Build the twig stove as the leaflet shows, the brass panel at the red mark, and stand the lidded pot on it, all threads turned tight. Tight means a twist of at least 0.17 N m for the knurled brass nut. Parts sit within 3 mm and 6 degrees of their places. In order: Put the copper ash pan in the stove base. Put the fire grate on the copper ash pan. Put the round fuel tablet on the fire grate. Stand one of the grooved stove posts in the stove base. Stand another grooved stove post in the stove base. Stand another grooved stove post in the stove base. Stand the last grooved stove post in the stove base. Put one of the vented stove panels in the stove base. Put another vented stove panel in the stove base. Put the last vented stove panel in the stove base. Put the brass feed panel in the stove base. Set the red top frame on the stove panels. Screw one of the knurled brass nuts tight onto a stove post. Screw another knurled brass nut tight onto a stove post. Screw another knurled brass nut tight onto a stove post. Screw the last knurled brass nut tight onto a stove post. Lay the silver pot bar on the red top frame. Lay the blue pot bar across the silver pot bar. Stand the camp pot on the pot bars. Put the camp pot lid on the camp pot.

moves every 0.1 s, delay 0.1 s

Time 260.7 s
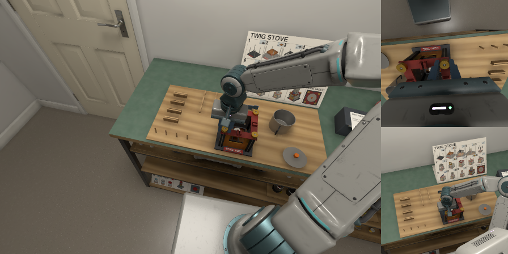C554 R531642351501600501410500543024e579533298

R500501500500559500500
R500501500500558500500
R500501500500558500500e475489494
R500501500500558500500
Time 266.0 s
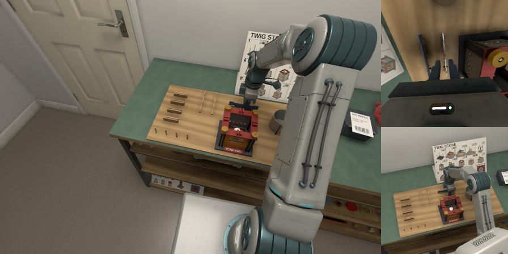C554 R561658390498600493475493403020e559546325

hold
hold
R500507499e504503502
R500516498e505507505
R500523498
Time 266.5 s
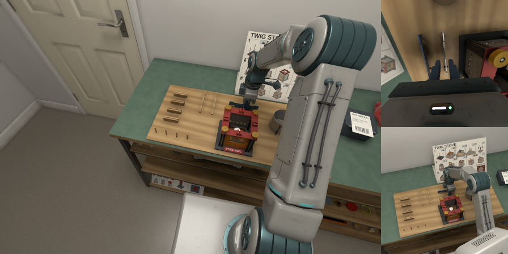C554 R561660390498600493475493403020e560547326

R499524498
R499519499
R500513499
R500507499
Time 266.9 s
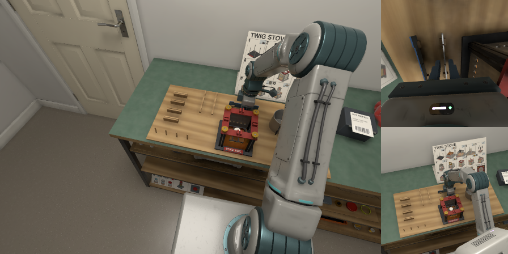C554 R561669390498600493475493403020e560551330

R500504499
R500502500
hold
hold
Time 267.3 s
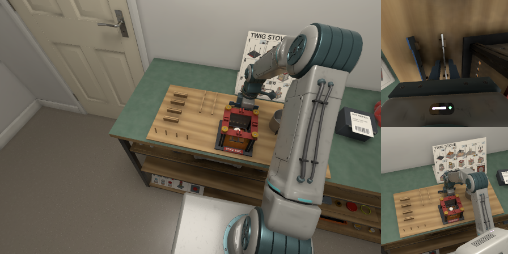C554 R561670390498600493475493403020e560551330

R500500500500500500493
hold
R500500500500500500495
hold
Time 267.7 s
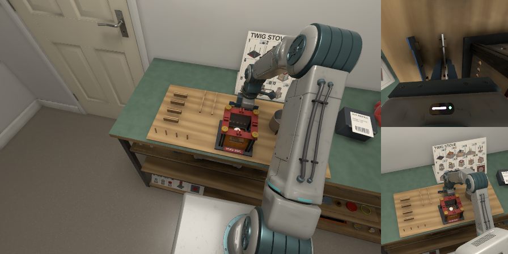C554 R561670390498600493475493403006e560551330

R500500499500500500497
hold
R500499500
R500493501
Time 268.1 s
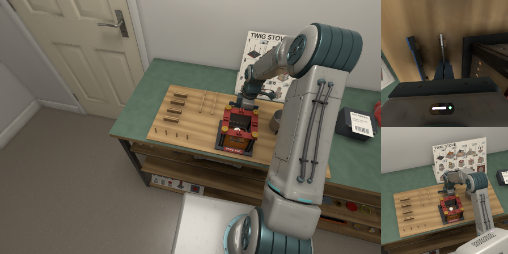C554 R560670390498600494475493403003e560551330

R500484501500500500497
R501469502503500499500
R500454501506500499500
R499454496505500499504
